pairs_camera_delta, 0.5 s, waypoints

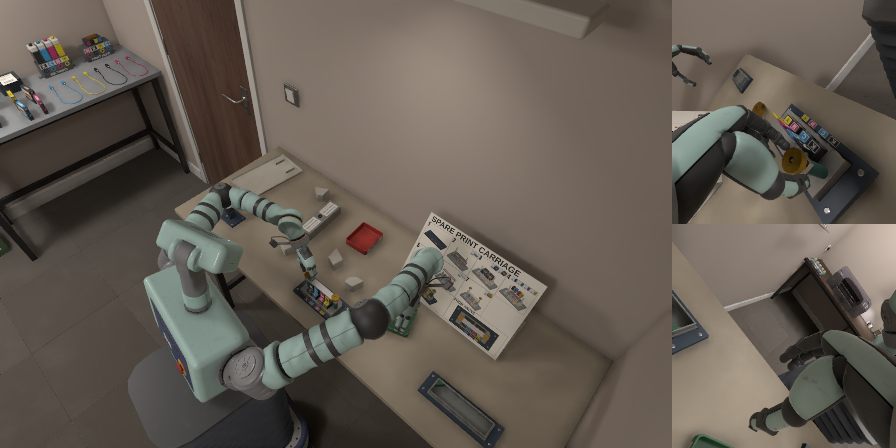R 210 287 1263, 1 67 75, -57 62 -54, 63, tips 13 2 105, 18 77 106, 3 77 105. L -96 173 1480, 1 67 74, -63 -57 53, 21, tips 12 -16 104, 13 -62 105, 6 -36 62. Base. Camera 1314, -1 -67 -74

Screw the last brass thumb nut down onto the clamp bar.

R: position x=+1 y=+1 z=+1 grip=+1 thumb thumb_x=+0 thumb_y=-1 thumb_z=+0 index index_x=+0 index_y=+0 index_z=+0 middle middle_x=+0 middle_y=+0 middle_z=+0 | L: position x=+2 y=+1 z=+0 rotation rx=+0.0 ry=+0.2 rz=+0.0 grip=-7 thumb thumb_x=+0 thumb_y=-5 thumb_z=+0 index index_x=+0 index_y=+4 index_z=+0 middle middle_x=+0 middle_y=+0 middle_z=+0 | base forward=+0 left=+0 turn_left=+0.0
